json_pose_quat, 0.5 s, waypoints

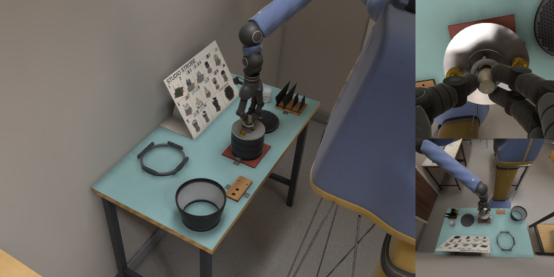R 576 -335 952, 0 0 -100, -23 -97 0, 12, tips 0 -19 176, 15 16 178, -15 16 178. Base. Camera -36 996 2070, 40 -65 -65, -85 -52 0
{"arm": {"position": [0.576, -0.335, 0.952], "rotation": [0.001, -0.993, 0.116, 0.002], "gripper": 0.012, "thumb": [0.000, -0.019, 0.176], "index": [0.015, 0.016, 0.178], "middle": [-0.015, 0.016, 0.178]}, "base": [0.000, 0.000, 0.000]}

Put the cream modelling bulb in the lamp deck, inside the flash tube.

{"arm": {"position": [0.579, -0.337, 0.952], "rotation": [0.001, -0.828, 0.561, 0.002], "gripper": 0.000, "thumb": [0.000, -0.010, 0.174], "index": [0.015, 0.010, 0.176], "middle": [-0.015, 0.008, 0.175]}}
